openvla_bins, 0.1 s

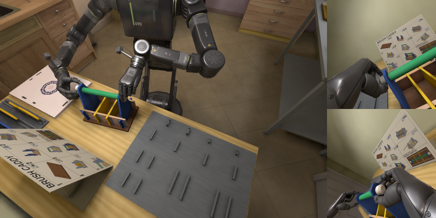R -406 -98 730, 96 21 -18, -27 84 -47, 38, tips 15 20 125, 21 73 126, 4 73 125, -12 74 122, -27 76 109. L -175 -52 690, -23 81 53, 24 -48 84, 14, tips 15 -25 124, 15 -64 125, 7 -45 63, -10 -43 56, -22 -42 51. Base. Camera 720, -1 -57 -82

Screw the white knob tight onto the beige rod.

128 128 129 91 120 136 101 128 128 128 128 128 128 128 128 128 128 128 128 128 128 128 128 128 128 128 128 128 1 128 128 128 128 128 128 128 128 128 128 128 128 128 128 128 128 128 128
